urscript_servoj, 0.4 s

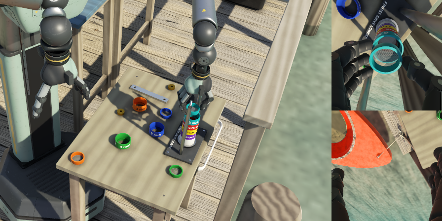R joints -40 141 55 108 -79 35 61, 496 -244 433, 0 0 -100, 0 100 0, 126, tips 0 -75 145, 23 74 147, 0 74 147, -23 74 147. L joints 101 35 -116 87 -71 10 16, 585 244 195, 1 0 -100, 58 82 0, 46, tips 0 31 145, 23 -29 147, 0 -32 147, -23 -28 146. Torso joints 792. Base. Camera 1297 -751 1334, -46 55 -70, 69 72 11
servoj([-0.6914, 2.4637, 0.9599, 1.8815, -1.3774, 0.6168, 1.0559]) # right
rq_move(0) # right
set_thumb([0.000, -0.075, 0.145]) # right
set_index([0.023, 0.074, 0.147]) # right
set_middle([0.000, 0.074, 0.147]) # right
set_ring([-0.023, 0.074, 0.147]) # right
servoj([1.7655, 0.6180, -2.0236, 1.5213, -1.2349, 0.1669, 0.2792]) # left
rq_move(162) # left
set_thumb([0.000, 0.031, 0.145]) # left
set_index([0.023, -0.029, 0.147]) # left
set_middle([0.000, -0.032, 0.147]) # left
set_ring([-0.023, -0.028, 0.146]) # left
set_torso([0.792])
set_base([0.000, 0.000, 0.0000])

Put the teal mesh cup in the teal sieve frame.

servoj([1.7647, 0.6193, -2.0248, 1.5181, -1.2337, 0.1664, 0.2752]) # left
rq_move(193) # left
set_thumb([0.000, 0.029, 0.145]) # left
set_middle([0.000, -0.029, 0.147]) # left
set_ring([-0.023, -0.027, 0.146]) # left
set_base([0.000, 0.000, -0.0003])
